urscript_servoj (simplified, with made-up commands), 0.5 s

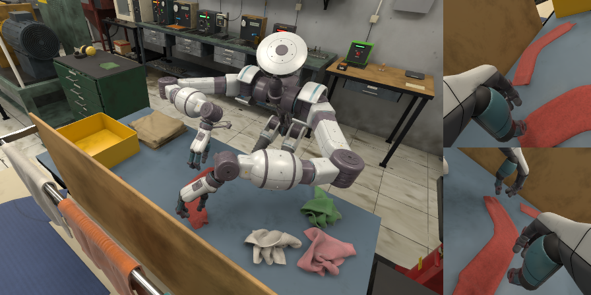R joints 123 49 -82 128 55 -84 73, 681 -92 80, 3 0 -100, 99 11 3, 34, tips 21 31 153, 30 85 154, 5 85 154. L joints 125 36 -84 88 75 -59 22, 901 60 74, 1 -1 -100, -84 54 -2, 32, tips 21 -32 153, 30 -84 154, 6 -84 154. Torso joints 264. Base. Camera 1312 462 825, -65 -45 -61, -60 80 5
right: servoj([2.1501, 0.8559, -1.4296, 2.2337, 0.9520, -1.4640, 1.2728])
right: rq_move(182)
right: set_thumb([0.021, 0.031, 0.153])
right: set_index([0.030, 0.085, 0.154])
right: set_middle([0.005, 0.085, 0.154])
left: servoj([2.1738, 0.6321, -1.4619, 1.5323, 1.3044, -1.0260, 0.3846])
left: rq_move(187)
left: set_thumb([0.021, -0.032, 0.153])
left: set_index([0.030, -0.084, 0.154])
left: set_middle([0.006, -0.084, 0.154])
set_torso([0.264])
set_base([0.000, 0.000, 0.0000])

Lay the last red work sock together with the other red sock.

right: servoj([2.1398, 0.9502, -1.3928, 2.0899, 1.0700, -1.2567, 0.9191])
right: rq_move(174)
right: set_thumb([0.021, 0.029, 0.153])
right: set_index([0.030, 0.087, 0.154])
right: set_middle([0.005, 0.087, 0.154])
left: servoj([2.1974, 0.5681, -1.4782, 1.5006, 1.1861, -1.0869, 0.6057])
left: rq_move(184)
left: set_index([0.030, -0.085, 0.154])
left: set_middle([0.006, -0.086, 0.154])
